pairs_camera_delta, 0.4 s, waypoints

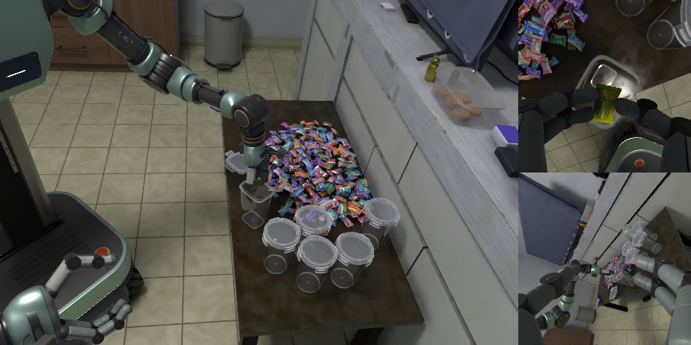R -221 174 629, 78 -27 56, 13 95 27, 66, tips 0 -42 141, 12 41 143, -12 41 143. L -3 29 1154, 7 76 65, -31 64 -71, 19, tips 0 19 130, 12 -15 131, -12 -18 130. Camera 1383, 9 -72 -69

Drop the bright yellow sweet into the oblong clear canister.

R: position x=+0 y=+0 z=+0 grip=+1 thumb thumb_x=+0 thumb_y=+0 thumb_z=+0 index index_x=+0 index_y=+0 index_z=+0 middle middle_x=+0 middle_y=+0 middle_z=+0 | L: position x=+1 y=+0 z=+0 rotation rx=+0.0 ry=+0.3 rz=+0.4 grip=+3 thumb thumb_x=+0 thumb_y=+2 thumb_z=+0 index index_x=+0 index_y=-2 index_z=+0 middle middle_x=+0 middle_y=-2 middle_z=+0
